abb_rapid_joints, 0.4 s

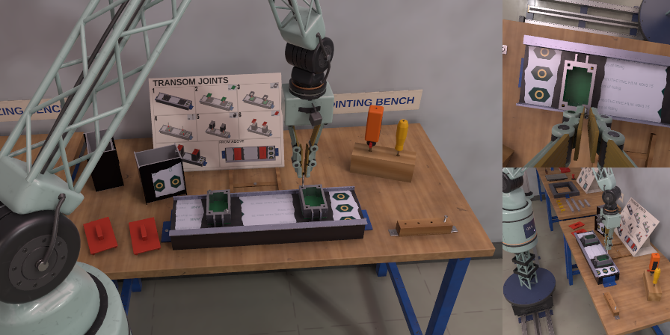R joints 1 45 109 0 26 -45, 763 -15 165, 0 0 -100, -69 73 0, 7. Torso joints 229. Base. Camera -130 -600 993, 60 52 -61, 64 -77 -3
MoveAbsJ [1.2,44.7,109.5,0.3,26.0,-44.8], vmax, fine, tool0;
g_MoveTo 7.5;
Set_torso [228.8];
Set_base [0.0,0.0,0.0];

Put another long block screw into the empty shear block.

MoveAbsJ [1.2,45.5,109.6,0.3,25.0,-44.8], vmax, fine, tool0;
g_MoveTo 0.0;
Set_base [0.1,0.0,0.0];
